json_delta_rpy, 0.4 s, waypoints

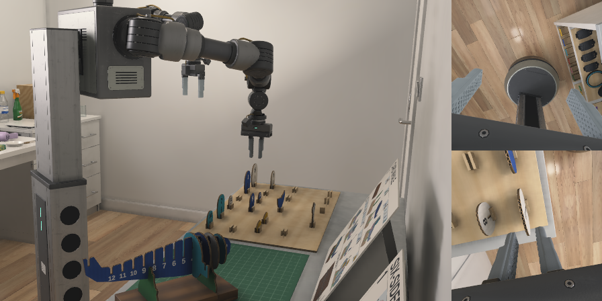R 586 -150 125, 0 0 -100, -58 81 0, 24. L 501 170 332, 0 0 -100, 0 -100 0, 110. Base. Camera -603 -1583 515, 58 79 -20, 81 -59 3

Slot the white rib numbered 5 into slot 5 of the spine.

{"right": {"position": {"x": 1.0, "y": -1.8, "z": -39.7}, "rotation": {"roll": 0.1, "pitch": -0.3, "yaw": 0.1}}, "left": {"position": {"x": -0.5, "y": -1.8, "z": 0.5}, "rotation": {"roll": 0.1, "pitch": 0.0, "yaw": 0.0}}}
